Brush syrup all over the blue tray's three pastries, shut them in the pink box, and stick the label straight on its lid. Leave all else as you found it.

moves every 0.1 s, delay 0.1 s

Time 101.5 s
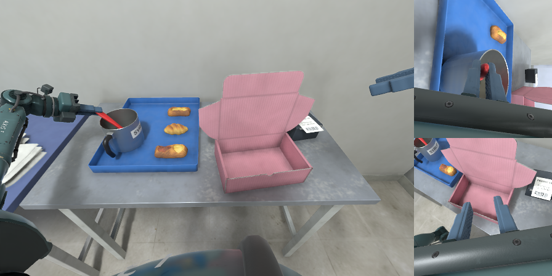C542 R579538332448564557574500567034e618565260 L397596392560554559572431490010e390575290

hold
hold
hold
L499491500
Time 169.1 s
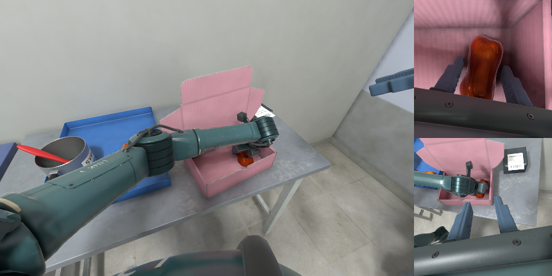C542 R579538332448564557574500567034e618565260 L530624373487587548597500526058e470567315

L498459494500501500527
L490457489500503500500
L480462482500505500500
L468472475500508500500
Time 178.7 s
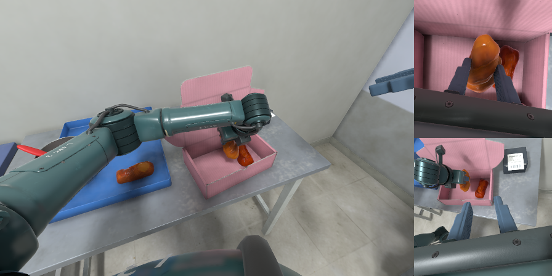C542 R579538332448564557574500567034e618565260 L515603362483587547594500534036e451560322

hold
hold
hold
hold
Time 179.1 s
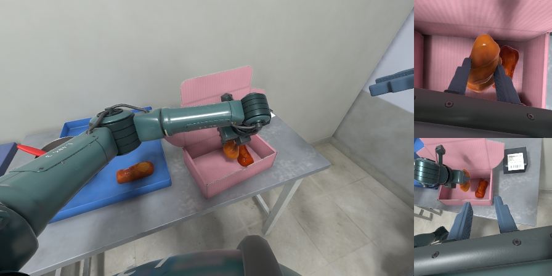C542 R579538332448564557574500567034e618565260 L515603362483587547594500534036e451560322

hold
hold
L499509501
L498519502
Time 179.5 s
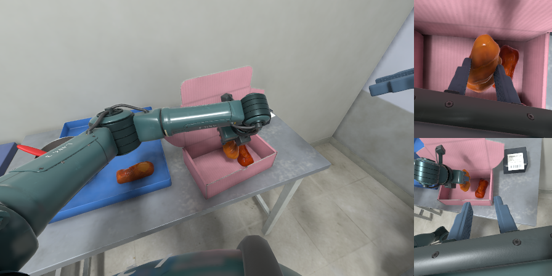C542 R579538332448564557574500567034e618565260 L515603362483587547594500534036e451560322

L497528503
L497531504
L498528503
L499520502
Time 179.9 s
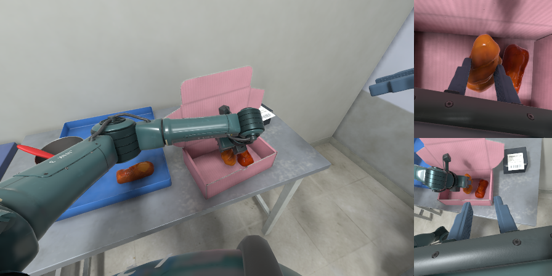C542 R579538332448564557574500567034e618565260 L514616364483587547594500534036e451565320

L500515500
L500514500
L500514500
L500514500
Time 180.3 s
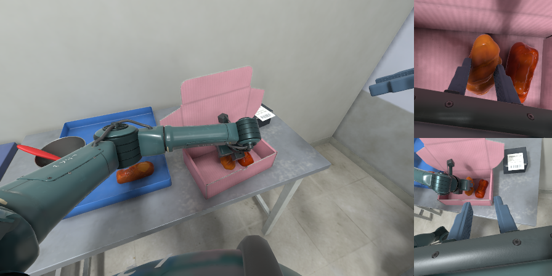C542 R579538332448564557574500567034e618565260 L514622364483586547594500534036e451567320

L500513500500500500497
L500510500500499500496
L500507499
hold
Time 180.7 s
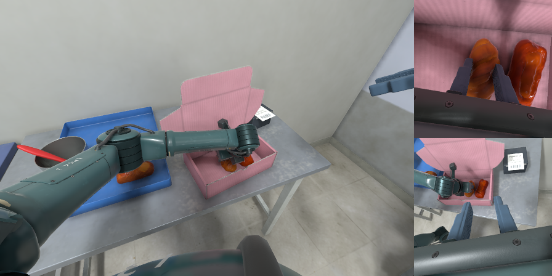C542 R579538332448564557574500567034e618565260 L514626364483586547594500535033e452570319

hold
hold
hold
hold
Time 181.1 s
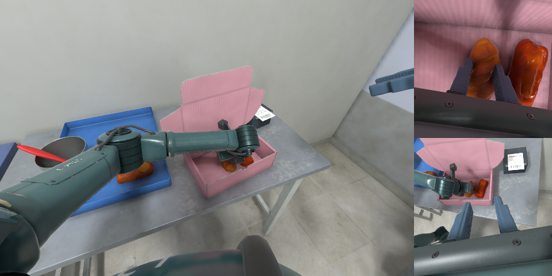C542 R579538332448564557574500567034e618565260 L514627364483586547594500534033e452570319

hold
hold
L499501500499500500531
hold
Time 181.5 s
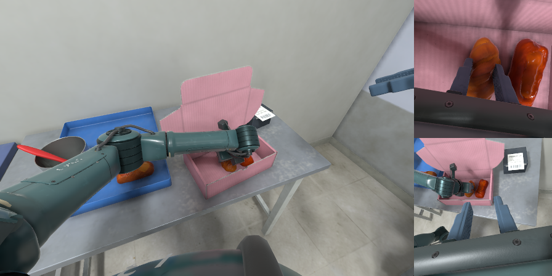C542 R579538332448564557574500567034e618565260 L514627364483586547594500534033e452570319

L500501501500500500500
hold
L500500500
hold
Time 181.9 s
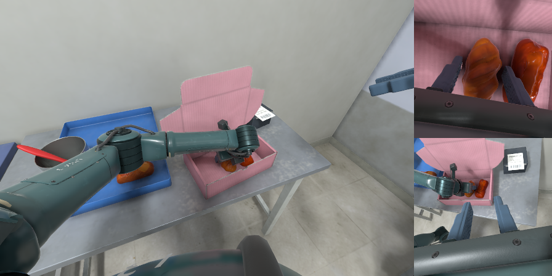C542 R579538332448564557574500567034e618565260 L514627364483587547594500534064e452570318

hold
hold
hold
L500490499
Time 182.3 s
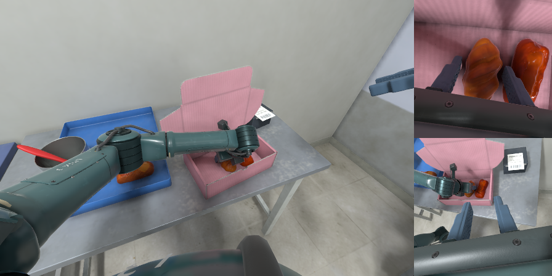C542 R579538332448564557574500567034e618565260 L514627364483587547594500534064e452570319

L500479498
L501466497
L499460495500502500514
L492459489501506500500
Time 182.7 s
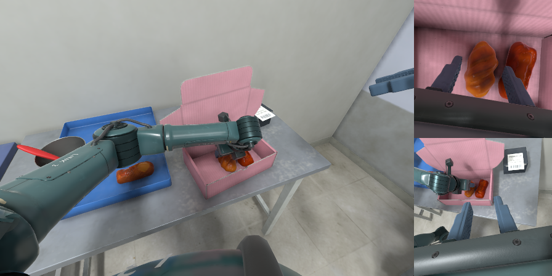C542 R579538332448564557574500567034e618565260 L514617363483587547594500534065e451567320

L484465483501510501500
L476475478502515501500
L472485474502518501500
L469491473502519500500
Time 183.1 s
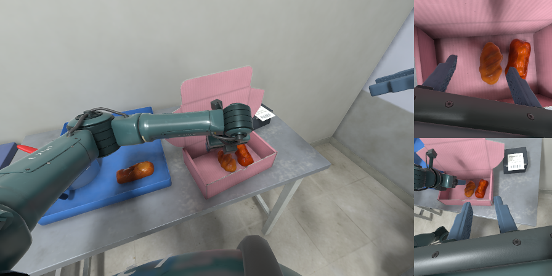C542 R579538332448564557574500567034e618565260 L505603354493585552599500514078e435561322

L469493475502519500500
L468496478502519501500
L468499481502519501500
L468502485502518500500
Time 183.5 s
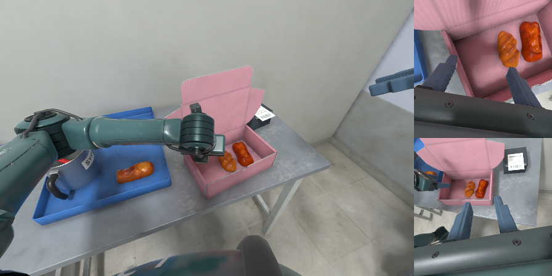C542 R579538332448564557574500567034e618565260 L494601345505584554600500490078e419559318

L467504488502518499500
L467507492501519499500
L465509495501519500500
L465511499501519500500
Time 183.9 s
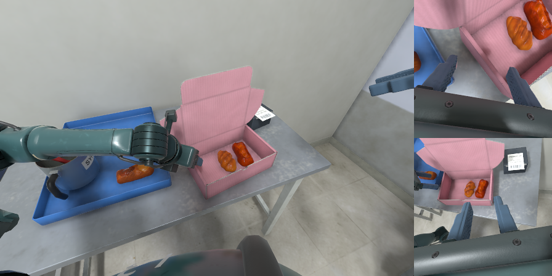C542 R579538332448564557574500567034e618565260 L478604341522582552592500461078e392555303

L464513501501519499500
L463513502501519499500
L462511503501519500500
L462509504501519500500
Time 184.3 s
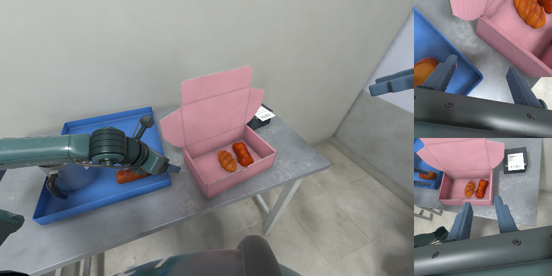C542 R579538332448564557574500567034e618565260 L465608341535582546580500440078e379549289

L461508505501518500500
L459506506501518501500
L457505506500519502500
L456504507500519502500
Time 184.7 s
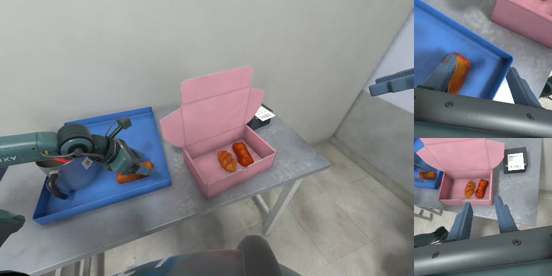C542 R579538332448564557574500567034e618565260 L448612342545582535562500421078e372543276

L458502507500519502500
L466501506500516502500
L476500504500512501500
L488501501
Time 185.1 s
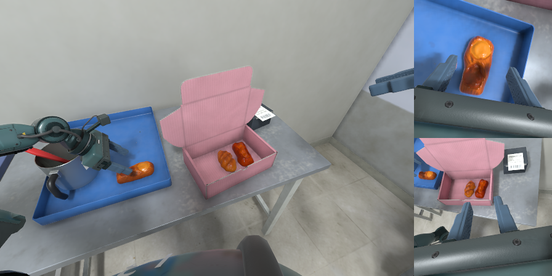C542 R579538332448564557574500567034e618565260 L431612345551583522539500408078e370540271

L496500500
hold
L500500500
hold
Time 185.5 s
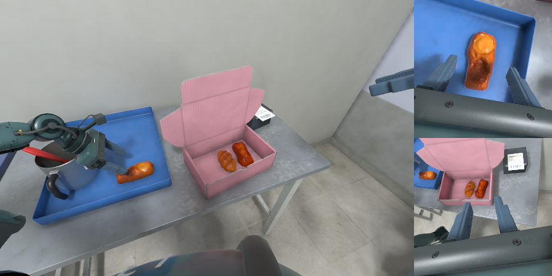C542 R579538332448564557574500567034e618565260 L430612345551584521538500408078e370540271

hold
hold
L502508501500500500497
L505515502499499500496
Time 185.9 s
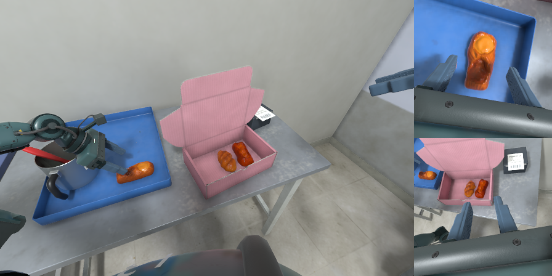C542 R579538332448564557574500567034e618565260 L430613345551584521538500408078e370540271

L507520503
L508520504500499500497
L509520504
L509518504500499500497
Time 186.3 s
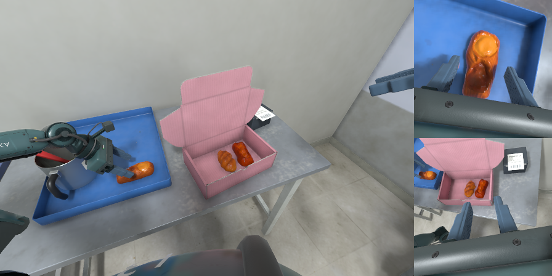C542 R579538332448564557574500567034e618565260 L433621346551584521539500408071e371543275

L508516504
L507513503500500500497
L505507501
L501502501501500501497
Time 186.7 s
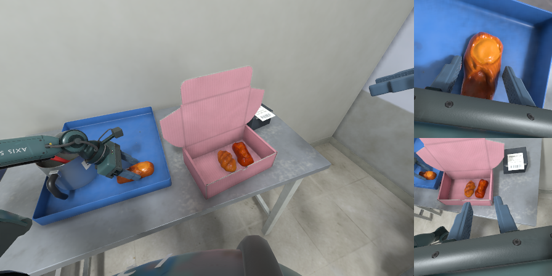C542 R579538332448564557574500567034e618565260 L436627347550584521539500408065e374546279

L500500500
L500500500500500500497
hold
L500500500500500500497
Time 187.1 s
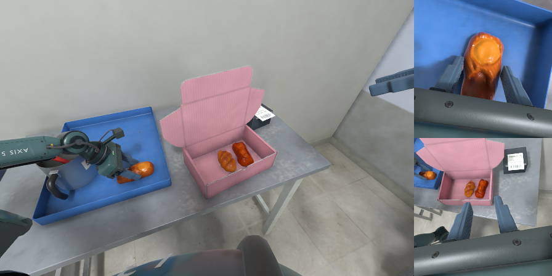C542 R579538332448564557574500567034e618565260 L436627347550584522539500408059e374546279

hold
L500500500500500500497
hold
L500500500500500500497
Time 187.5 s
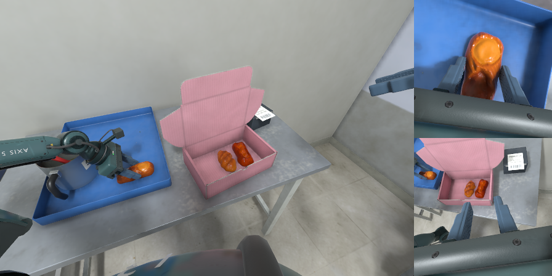C542 R579538332448564557574500567034e618565260 L436627347550584522539500408053e374546279

hold
hold
hold
L500490500500500500497
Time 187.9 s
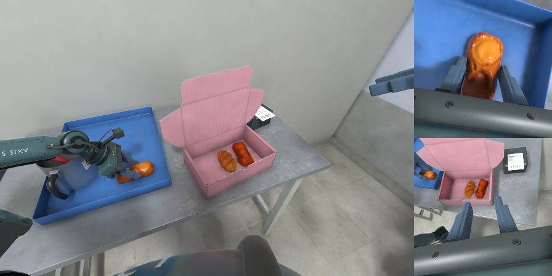C542 R579538332448564557574500567034e618565260 L436627347550584522539500408050e374546279

L501479499500499500496
L505468496499497500500
L510464490498493501500
L517469484498488502500
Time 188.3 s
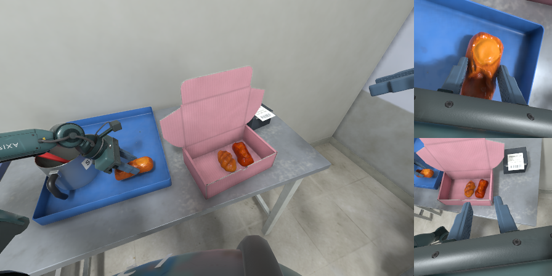C542 R579538332448564557574500567034e618565260 L438616346548584523544500410047e372543275

L522478479497484503500
L525483477496482503500
L526484477496481503500
L526486480497481503500
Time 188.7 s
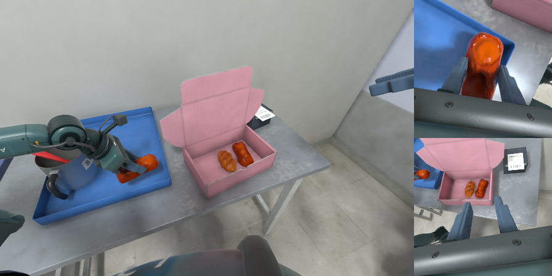C542 R579538332448564557574500567034e618565260 L448607337537588530565499424047e371541274

L528487484498480502500e508503522
L529489490498480501500e514506530
L530490495499480501500e519509537
L532493498500480500500e526513542
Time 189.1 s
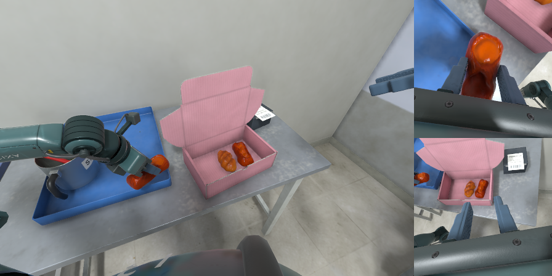C542 R579538332448564557574500567034e618565260 L458603333526589537581500442047e374543282

L534493504501480499500e533514545
L536495509502481499500e541513547
L536497513503481499500
L535498515503481499497
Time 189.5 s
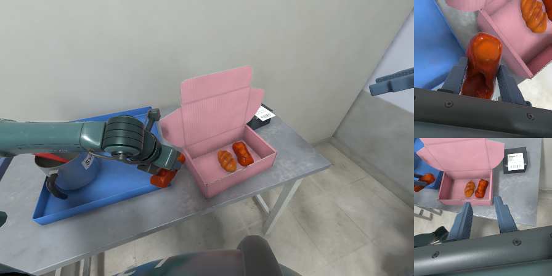C542 R579538332449564557574500567034e618565260 L473600335515588546594501467047e388548300

L533499516503481499496
L531499517503481499500
L528500517502480499500
L525501516501480499500
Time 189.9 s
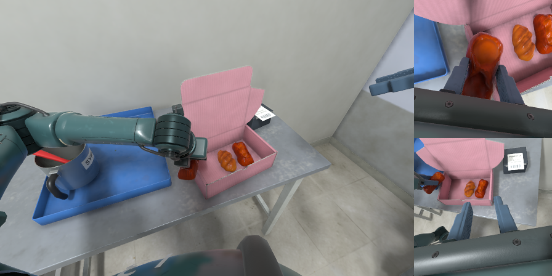C542 R579538332449564557574500567034e618565260 L486599342502585552600501494043e408553315

L522503515500481499500
L519504514500481499500
L516505513499481499500e534497509
L514505513498481499500e531492508
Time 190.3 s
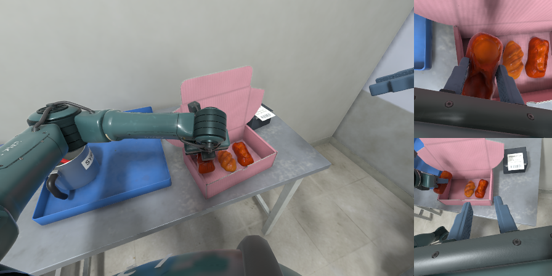C542 R579538332449564557574500567034e618565260 L495601349488585551597500523043e425556321

L511505513498482500500e529494506
L508505510498485500500e522500503
L505503506498489499500e515497502
L503501503499494499500e507497501
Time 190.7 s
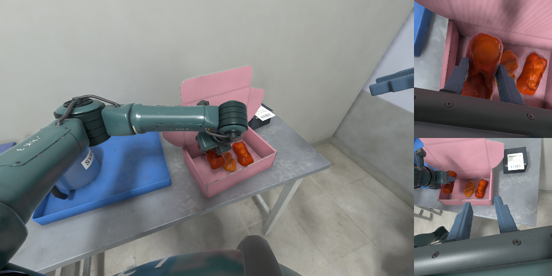C542 R579538332448564557574500567034e618565260 L499603353477586545589500546043e436554323

hold
hold
hold
hold
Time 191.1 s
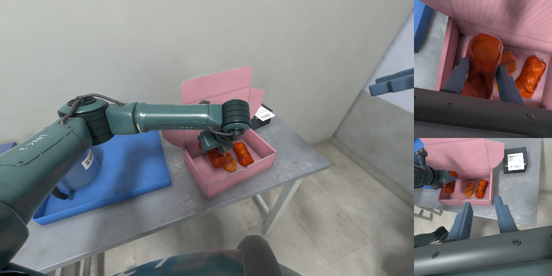C542 R579538332448564557574500567034e618565260 L500603354476587544587500548043e438554324

hold
hold
hold
L499508501
